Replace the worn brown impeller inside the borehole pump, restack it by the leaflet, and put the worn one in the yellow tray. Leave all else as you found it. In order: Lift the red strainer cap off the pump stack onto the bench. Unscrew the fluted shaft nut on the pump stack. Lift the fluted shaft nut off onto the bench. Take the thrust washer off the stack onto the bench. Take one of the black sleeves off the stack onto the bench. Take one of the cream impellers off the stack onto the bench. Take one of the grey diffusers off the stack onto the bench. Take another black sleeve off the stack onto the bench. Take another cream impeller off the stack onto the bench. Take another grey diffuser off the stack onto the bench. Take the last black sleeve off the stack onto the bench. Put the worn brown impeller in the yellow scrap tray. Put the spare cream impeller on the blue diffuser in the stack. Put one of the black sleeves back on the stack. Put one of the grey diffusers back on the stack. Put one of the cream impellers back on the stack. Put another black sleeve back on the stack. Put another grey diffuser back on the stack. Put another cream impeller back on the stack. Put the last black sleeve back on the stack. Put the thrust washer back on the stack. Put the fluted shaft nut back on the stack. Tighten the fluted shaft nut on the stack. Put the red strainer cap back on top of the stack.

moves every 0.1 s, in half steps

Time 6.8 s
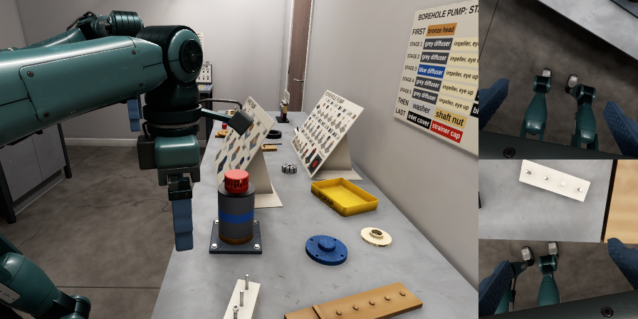C522 R484556341501600500526500403110e440513281 L441545429501600499526499404110e396492489

hold
R497484510
R492460527
R490448535499500502500
R491452534
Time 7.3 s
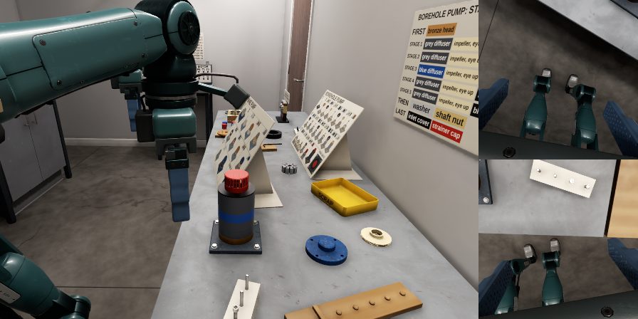C522 R482548347500600500526500403110e442510284 L441545429501600499526499404110e396492489

R495468522
R498486509
hold
hold
hold
B501501500
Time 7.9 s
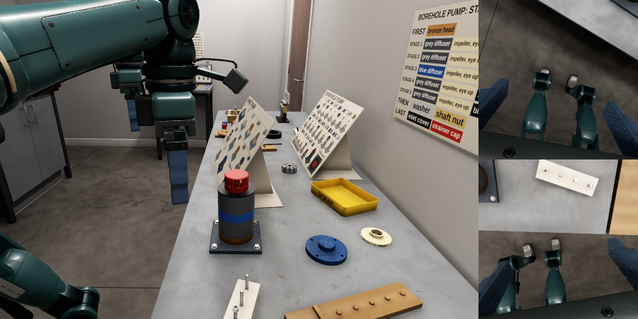C522 R481545349500600500526500403110e443508287 L441545429501600499526499404110e396492489

B503504498
B505508496
B508512495
B511515493
B513519491
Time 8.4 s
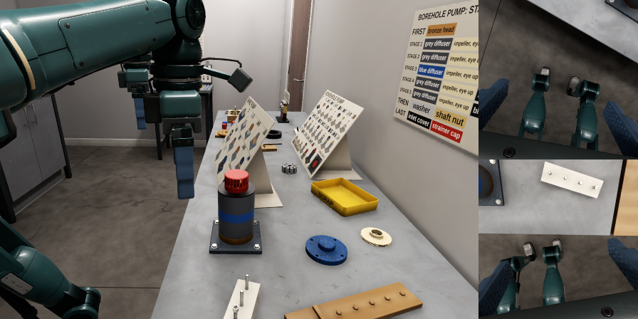C522 R483545353500600500524500403110e444508291 L444545434501600499524499403110e400492494

B516523489
B518525488
B520528487
B521530487
B523532485
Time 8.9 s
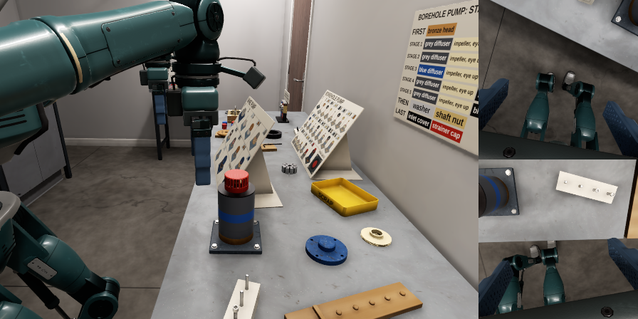C522 R489545364500600500519500402110e446508303 L453545446500600499520499402110e411492508

B525534484
B526536483
B526537483
B526537483
B527537483
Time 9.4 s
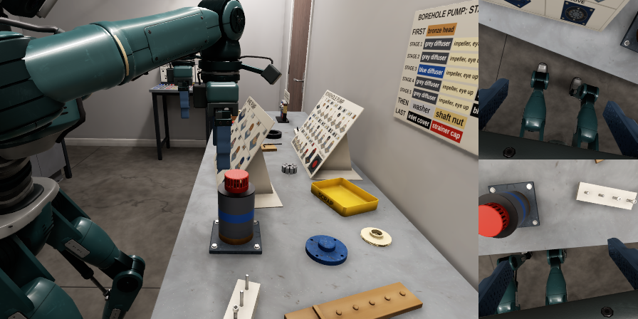C522 R496545378500600500513500401110e450508320 L467545463500600499513499401110e429492527

B526537483
B526536483
B525535483
B524534484
B523532485
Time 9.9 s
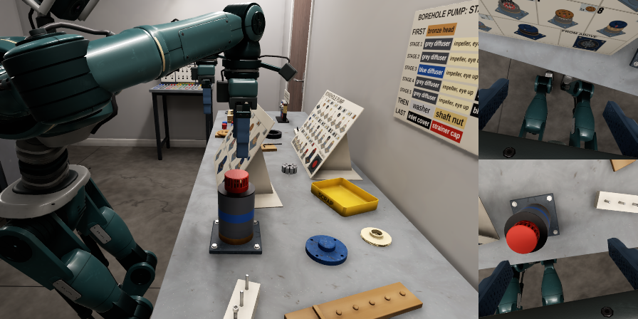C522 R505545391500600500506500400110e454508337 L481545478500600499507499400110e447492544

B522530486
B520528487
B518526488
B515522490
B513518491
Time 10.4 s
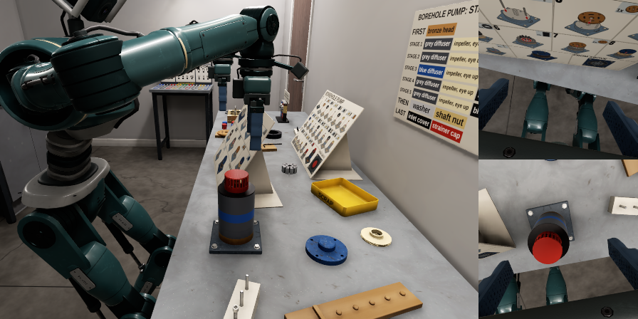C522 R512545400500600500502500400110e459508349 L492545488500600499502499400110e462492556

B511515493
B508512495
B505508496
B503504498
R498500499
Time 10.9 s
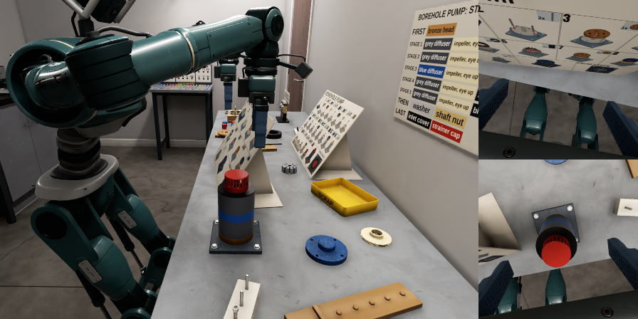C522 R514545403500600500500500400110e461508353 L495545491500600499501499400110e467492561

hold
hold
hold
R487500510500528500500
R475500521500560500460
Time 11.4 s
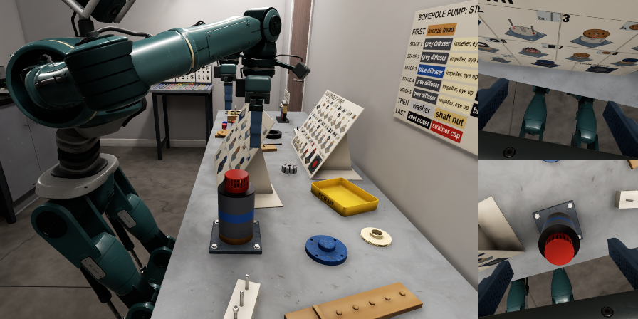C522 R512545405500600500485500401110e461508353 L495545491500600499501499400110e467492561

R463498530498584499500
R457498535498598499500
R456502536500604500500e496488499
R458510536500600500500e497488500
R469522526500572500500
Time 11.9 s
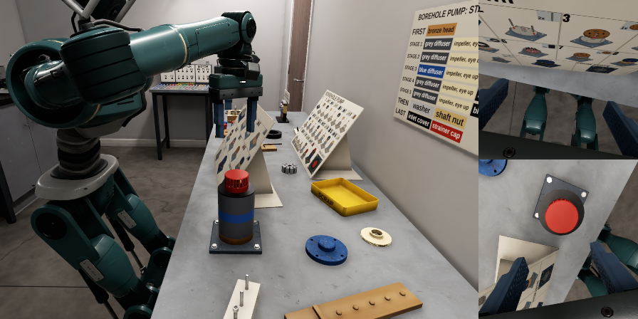C522 R501546414500600499414500448070e460506353 L495545491500600499501499400110e467492561

R482532513502542501500
R492524504502520501500
hold
R500500500
R500500500500500500500
hold
R503504497
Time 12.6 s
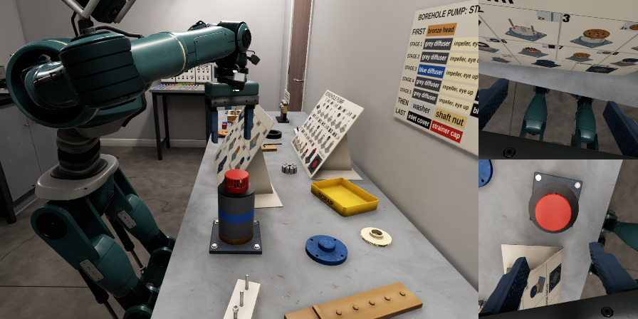C522 R499550415500600500408500461070e460508352 L495545491500600499501499400110e467492561

R509524479
R516548461
R518568458
R513576467
R505576484
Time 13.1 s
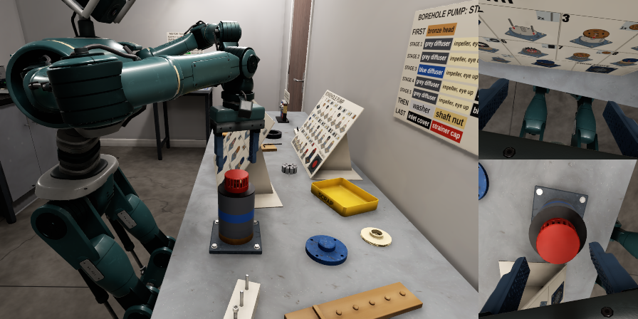C522 R503564407500600500408500461070e456514348 L495545491500600499501499400110e467492561

R501566496
R500544500
R500520500
hold
hold
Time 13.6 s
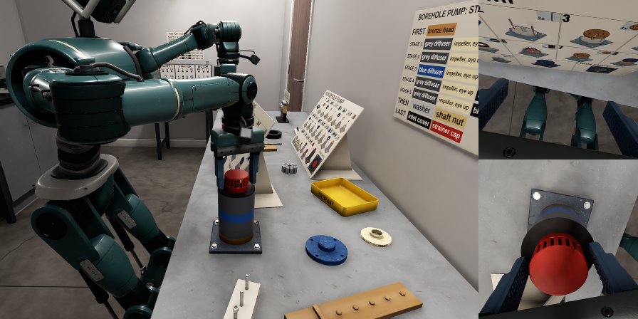C522 R503575406500600500408500460070e456518348 L495545491500600499501499400110e467492561

R500500500500500500482
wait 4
R500498500500500500495
hold
hold
hold
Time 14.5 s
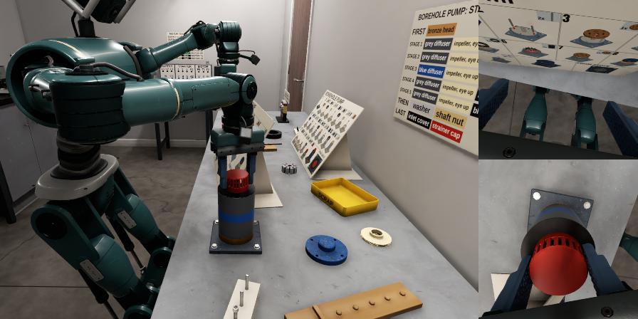C522 R503574406500600500408500460055e456518348 L495545491500600499501499400110e467492561

R502470501e498484499
R503440503500502500500e503470505
R515424504500508500500
R529426508500516500500
R544456515500524500500
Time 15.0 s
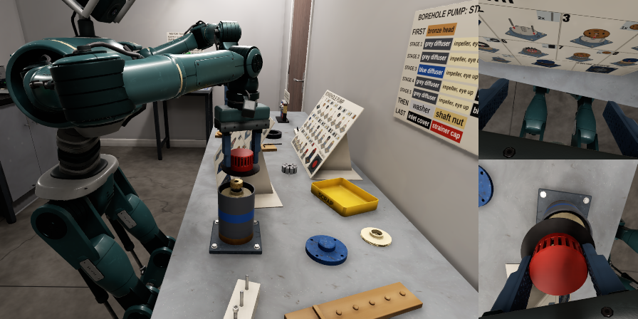C522 R506560407500600500406500466055e458512350 L495545491500600499501499400110e467492561

R559490519500532500500
R563516520498534499500
R563526520498534499500
R563532520500534500500
R563534520500534500500
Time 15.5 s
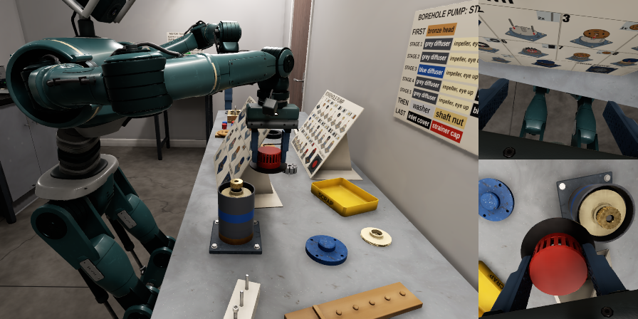C522 R523563413499600500400499498055e469513361 L495545491500600499501499400110e467492561

R563544520498534499500
R562554519500534497500
R553572517500530497500
R543588514500522497500
R525598507498512499500
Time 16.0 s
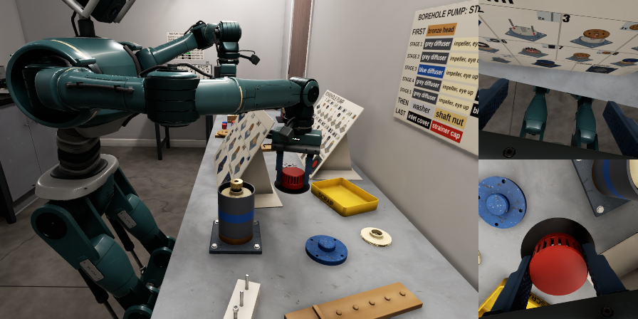C522 R538580417500600500403500526055e477521375 L495545491500600499501499400110e467492561

R510602503500506500500e507544521
R503602500501502498500e503542512
R500594500
R499568502
R500536500
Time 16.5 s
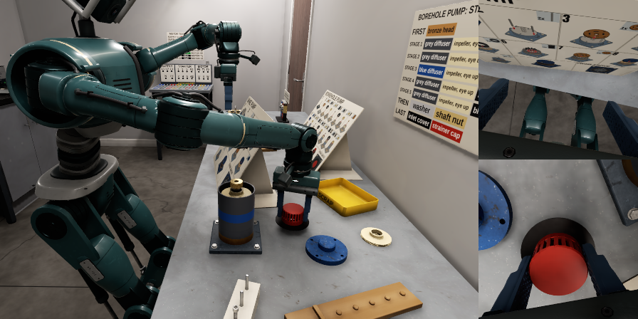C522 R540605418500600500404500529055e478532379 L495545491500600499501499400110e467492561

R500520500
R500510500
R500506500
R500506500
R500504500
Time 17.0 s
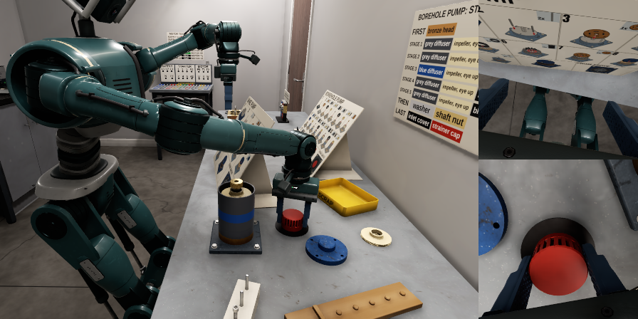C522 R540608418500600500404500529055e478534380 L495545491500600499501499400110e467492561

hold
hold
R500504500
R500506500
hold
hold
R500500500500500500500
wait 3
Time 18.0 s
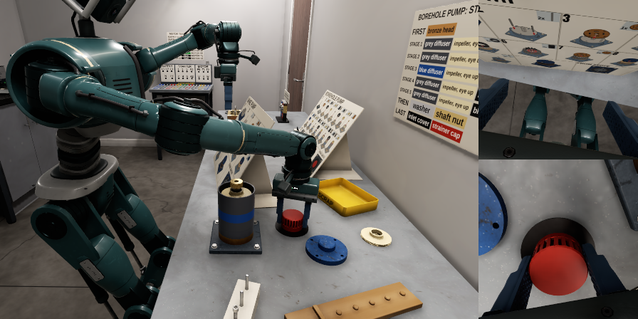C522 R540608418500600501404500529055e478534380 L495545491500600499501499400110e467492561

R500500500500500500515
hold
hold
hold
hold
hold
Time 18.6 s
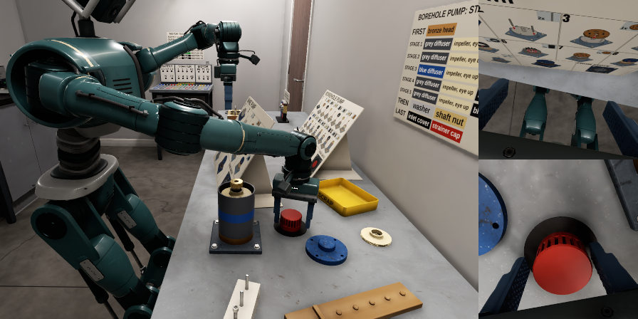C522 R540608418500600501404500529070e478534380 L495545491500600499501499400110e467492561

R500470500
R498436499498502499500
R496414499498512499500
R488410496499528502471
R478408492499556502500
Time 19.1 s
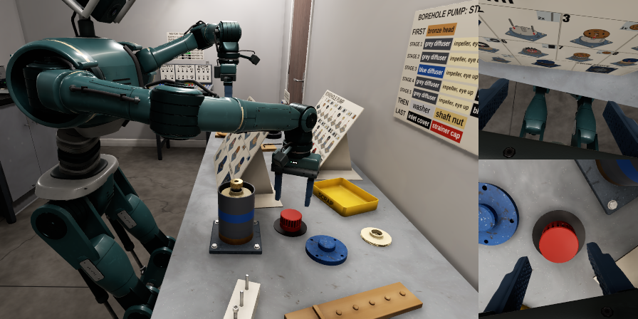C522 R538589417500600500410500544060e477526376 L495545491500600499501499400110e467492561

R468414489500582500500
R459430487500594500500
R457444486500602500500
R457456486500604500500
R457462486500604500500e476478466
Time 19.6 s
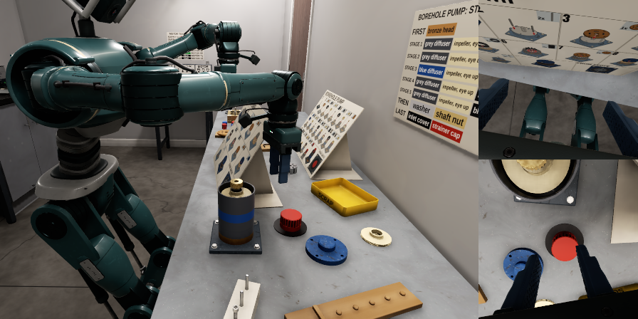C522 R527572414501600500480500598041e471517365 L495545491500600499501499400110e467492561

R457468486499606502500e477476471
R459472487500604503500
R460472486500604500500
R458470485500602500500
R457470486499604502500
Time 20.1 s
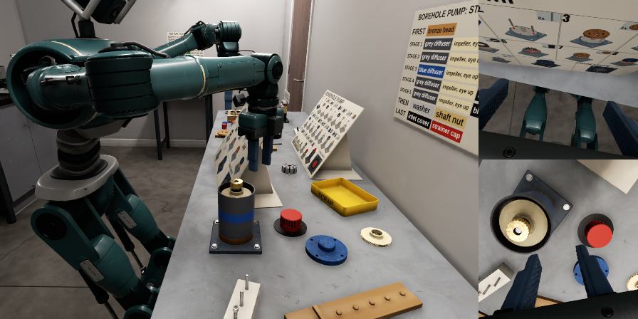C522 R515564410500600500571500570041e464512356 L495545491500600499501499400110e467492561

R459472487499604502500
R459478487500604500500e473482476
R459492487500600500500
R463522488500590500500
R470552489499572502500
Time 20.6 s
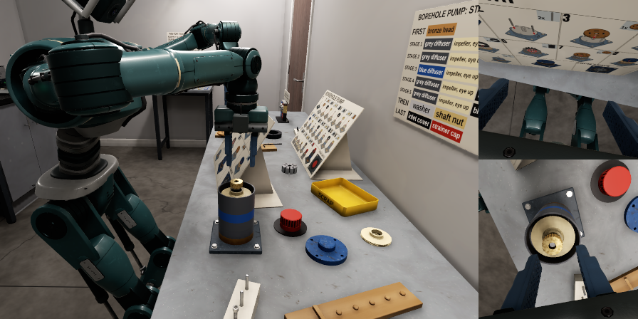C522 R504564407501600500599499488041e457510349 L495545491500600499501499400110e467492561

R484562495499542502500
R494554498
R500534500
R500518500
hold
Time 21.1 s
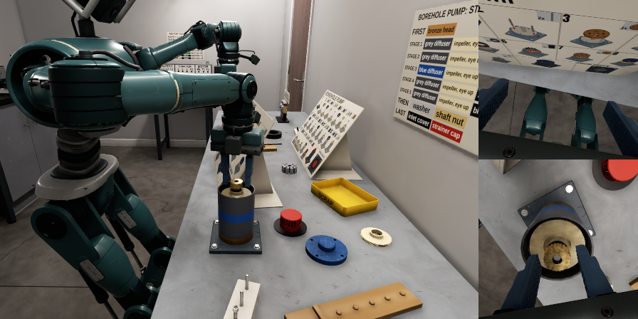C522 R503574406500600500597500476041e456514348 L495545491500600499501499400110e467492561

hold
R500500500
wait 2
R500498503
R500498503500500500477
R502498501500498500500
R500500500500494500500
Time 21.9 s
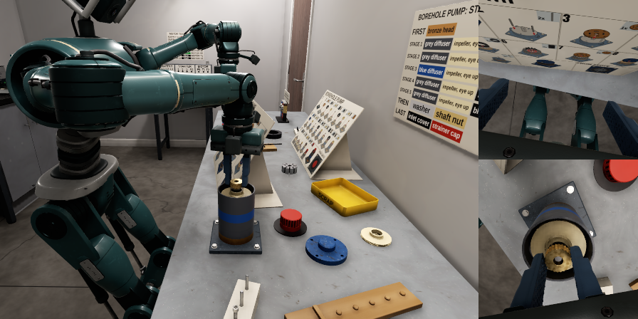C522 R503574407500600500597500477028e456514348 L495545491500600499501499400110e467492561

R502500501501492498500
R502500501500486500500
R500500500500448500500
R501500498502406501500
R501500498502388501500e498496499
